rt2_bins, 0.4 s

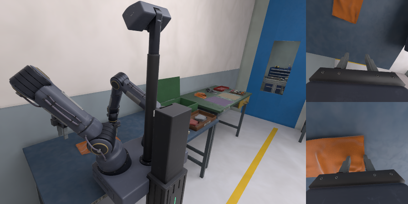R 487 -109 821, 0 1 -100, -5 -100 -1, 40. L 393 270 1011, 0 0 -100, -99 -16 0, 50. Base. Camera -515 498 1523, 65 -68 -33, -71 -70 6

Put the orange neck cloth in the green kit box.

0 128 128 121 129 128 128 156 128 128 128 128 128 128 140 128 128 128
